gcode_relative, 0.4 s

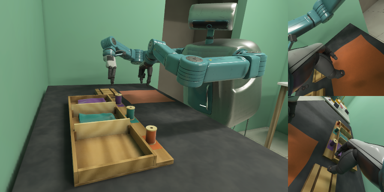R 606 -158 889, 0 4 -100, 22 98 4, 29, tips 15 17 124, 15 77 125, 6 44 74. L 429 -141 888, 0 -4 -100, -15 99 -4, 29, tips 16 -16 124, 15 -77 126, 7 -44 74. Base. Camera 826 743 1087, -40 -88 -28, -92 39 7

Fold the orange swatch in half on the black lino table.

T1 G91 G1 X-8.1 Y-10.2 Z-2.7 A-2.0 B-0.4 C9.0 S28.8
T2 G91 G1 X-29.2 Y-19.2 Z-2.2 A2.2 B-0.7 C-9.1 S29.4
